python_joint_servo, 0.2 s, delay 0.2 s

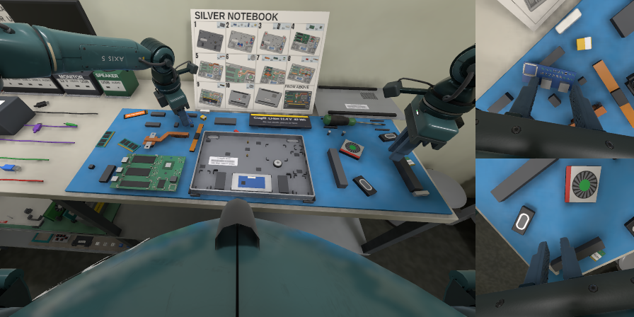R joints 99 77 -99 111 -88 90 -32, 398 -372 99, 0 0 -100, 92 -39 0, 17. L joints 101 25 -122 70 -76 61 -17, 605 183 35, 17 -2 -99, -83 -54 -14, 45. Torso joints 371. Base. Head 0 52. Camera 105 0 442, 62 0 -78, 0 -100 0
right.servo_j([1.734, 1.339, -1.721, 1.945, -1.530, 1.566, -0.566])
right.gripper.move(0.017)
left.servo_j([1.767, 0.437, -2.129, 1.214, -1.323, 1.059, -0.300])
left.gripper.move(0.045)
torso.move(0.371)
base.move(0.000, 0.000, 0.000)
head.move(-0.002, 0.899)

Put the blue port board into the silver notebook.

left.servo_j([1.754, 0.430, -2.131, 1.203, -1.327, 1.051, -0.293])
left.gripper.move(0.027)
